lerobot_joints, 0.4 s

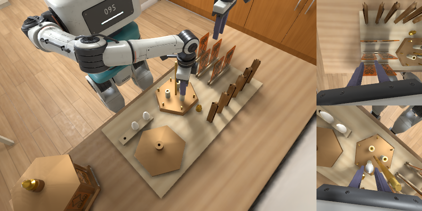R joints 99 -9 -108 70 -74 76 -138, 445 101 127, 0 0 -100, -53 85 1, 40. L joints 109 82 -100 114 96 -98 -138, 373 405 211, 0 0 -100, 18 -98 0, 40. Torso joints 367. Base. Camera 763 -265 781, -43 29 -85, 66 75 -8
{"right_j1.pos": 99.3, "right_j2.pos": -8.5, "right_j3.pos": -107.7, "right_j4.pos": 69.6, "right_j5.pos": -74.0, "right_j6.pos": 75.5, "right_j7.pos": -137.5, "right_grip.pos": 31, "left_j1.pos": 109.2, "left_j2.pos": 81.8, "left_j3.pos": -99.7, "left_j4.pos": 113.5, "left_j5.pos": 96.3, "left_j6.pos": -97.6, "left_j7.pos": -137.8, "left_grip.pos": 31, "t1.pos": 366.9, "forward.pos": 0.0, "left.pos": 0.0, "turn_left.pos": 0.0}

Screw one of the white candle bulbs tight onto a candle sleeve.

{"right_j1.pos": 98.8, "right_j2.pos": -8.7, "right_j3.pos": -107.0, "right_j4.pos": 69.5, "right_j5.pos": -74.7, "right_j6.pos": 76.2, "right_j7.pos": -159.9, "right_grip.pos": 31, "left_j1.pos": 109.2, "left_j2.pos": 81.8, "left_j3.pos": -99.7, "left_j4.pos": 113.5, "left_j5.pos": 96.3, "left_j6.pos": -97.6, "left_j7.pos": -137.8, "left_grip.pos": 31, "t1.pos": 366.9, "forward.pos": -0.1, "left.pos": 0.0, "turn_left.pos": 0.0}
